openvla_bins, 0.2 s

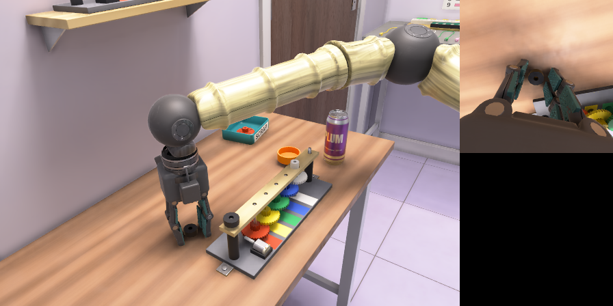R -77 146 690, 6 86 50, 92 -24 30, 42. Camera 488, -6 -86 -50

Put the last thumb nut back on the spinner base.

128 128 128 128 128 128 4
